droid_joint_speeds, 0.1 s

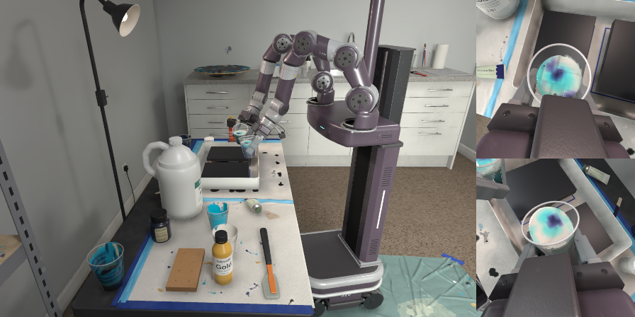R joints 15 11 61 94 -71 -38 1, 461 -161 130, 53 47 -71, 80 -56 23, 60. L joints -38 24 37 104 65 -30 -41, 452 14 131, 61 10 -78, -11 -97 -21, 63. Torso joints 706. Base. Camera 682 1255 648, -13 -90 -41, -99 15 -2

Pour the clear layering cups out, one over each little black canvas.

[0.00, 0.00, 0.00, 0.00, 0.00, 0.00, 0.00, 0.37, 0.00, 0.00, 0.00, 0.00, 0.00, 0.00, 0.00, 0.35, 0.000, 0.000, 0.000, 0.00]
